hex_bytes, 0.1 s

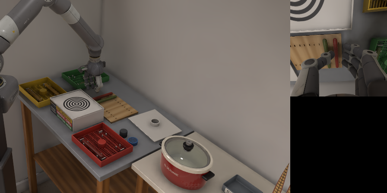R -191 993 1728, 2 100 5, -57 -2 82, 23, tips 0 -24 176, 30 22 179, 0 22 178, -30 22 178. Base. Camera 1085, 5 51 86, 99 -10 0

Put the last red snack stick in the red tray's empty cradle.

7F17E685380082B79FD95800800800800800800800800800800800800800800800
